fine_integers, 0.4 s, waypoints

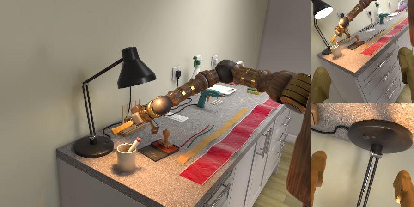R 467 -695 107, 56 -59 -59, 73 68 1, 100. L 397 74 241, -27 -96 -7, -96 27 -3, 100. Camera 815 308 602, -42 -84 -35, -90 43 5
46684,-69482,10688,8950,20486,-4466,10000,39731,7386,24080,10298,-13992,9997,10000

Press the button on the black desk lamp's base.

46654,-69614,10869,8931,20565,-4444,10000,39827,7384,24047,10312,-13995,10003,10000
